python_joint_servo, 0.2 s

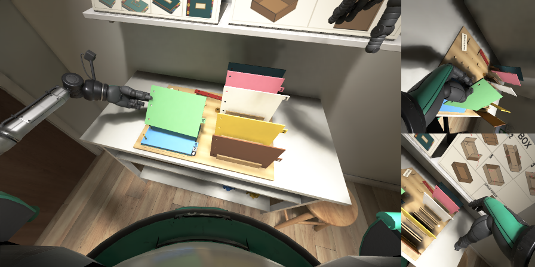R joints 109 76 -67 123 -94 94 -134, 413 -268 413, 0 0 -100, 100 0 0, 96, tips 15 -12 123, 21 106 124, 4 106 125, -13 107 122, -28 104 102. L joints 34 57 -35 86 117 -61 55, 507 201 152, -17 -98 -10, -67 4 74, 0, tips 15 -41 123, 23 -53 125, 6 -52 125, -10 -43 56, -22 -42 51. Torso joints 302. Base. Head 1 52. Camera 103 2 525, 55 1 -83, 2 -100 0
right.servo_j([1.900, 1.319, -1.170, 2.139, -1.634, 1.646, -2.343])
right.gripper.move(0.096)
right.move_thumb(0.015, -0.012, 0.123)
right.move_index(0.021, 0.106, 0.124)
right.move_middle(0.004, 0.106, 0.125)
right.move_ring(-0.013, 0.107, 0.122)
right.move_little(-0.028, 0.104, 0.102)
left.servo_j([0.590, 1.001, -0.613, 1.508, 2.040, -1.061, 0.966])
left.gripper.move(0.000)
left.move_thumb(0.015, -0.041, 0.123)
left.move_index(0.023, -0.053, 0.125)
left.move_middle(0.006, -0.052, 0.125)
left.move_ring(-0.010, -0.043, 0.056)
left.move_little(-0.022, -0.042, 0.051)
torso.move(0.302)
base.move(0.000, 0.000, 0.000)
head.move(0.024, 0.915)

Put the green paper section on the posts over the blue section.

left.servo_j([0.640, 1.003, -0.662, 1.465, 2.023, -1.162, 1.090])
left.move_thumb(0.023, -0.085, 0.092)
left.move_index(0.017, -0.027, 0.110)
left.move_middle(0.004, -0.028, 0.108)
left.move_little(-0.021, -0.042, 0.051)
head.move(0.025, 0.914)
